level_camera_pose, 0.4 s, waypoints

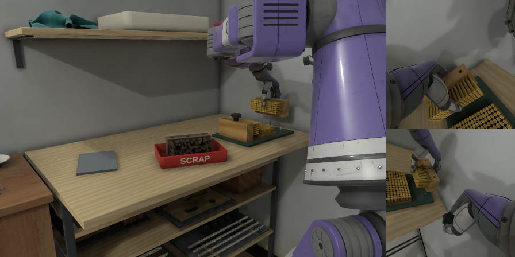R 461 201 1109, 0 100 0, 20 0 98, 18, tips 15 23 124, 15 68 125, 7 45 63, -10 43 56. L 329 227 1279, -1 100 -1, -79 -1 -61, 72, tips 16 -5 125, 21 -92 126, 4 -92 125, -13 -92 121. Base. Camera 1158, 0 26 97, 100 1 0
R615550527500600500520500598018t500500500i500500500m500500500r500500500 L582557570499600499421499439072t500500500i500500500m500500500r500500500 B500500500

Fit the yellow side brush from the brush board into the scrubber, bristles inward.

R615550527500600500520500598003t502521495i503481494 L582561570499600500421499439057t500464494i499519500m500511499r500507500
